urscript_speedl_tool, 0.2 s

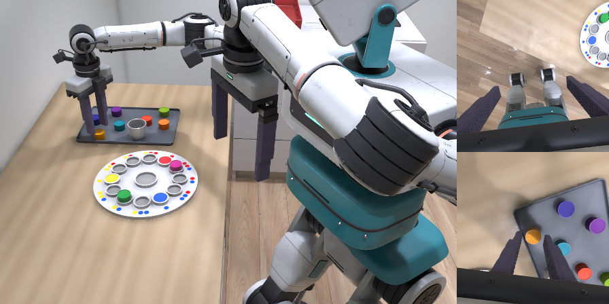R -360 741 1124, 0 100 0, 50 0 87, 42. L 28 488 663, 0 100 0, -50 0 86, 128. Base. Camera 790, 1 59 80, 100 -2 0

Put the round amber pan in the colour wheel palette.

speedl(in_tool([0.001, 0.002, 0.070, 0.00, 0.00, 0.00]), a=5) # right
rq_move(172) # right
speedl(in_tool([0.000, 0.000, 0.000, 0.00, 0.00, 0.00]), a=5) # left
rq_move(0) # left
set_base([0.000, 0.000, 0.00])
